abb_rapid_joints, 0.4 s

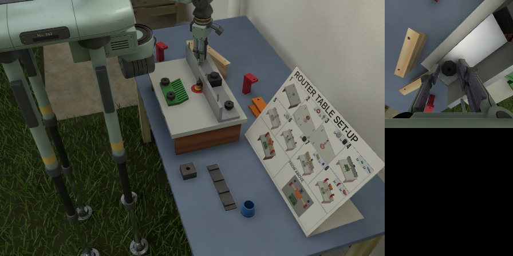R joints -96 109 70 136 63 90 -1, 509 113 168, 0 0 -100, -68 -73 0, 41. Torso joints 612. Base. Camera 89 -1094 1030, 21 67 -71, 95 -30 1
MoveAbsJ [-95.7,109.0,69.7,135.9,62.7,89.6,-0.7], vmax, fine, tool0;
g_MoveTo 41.2;
Set_torso [612.3];
Set_base [0.0,0.0,0.0];

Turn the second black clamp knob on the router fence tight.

MoveAbsJ [-95.7,109.2,69.8,135.8,62.6,89.6,-52.2], vmax, fine, tool0;
Set_base [-0.2,-0.1,0.0];
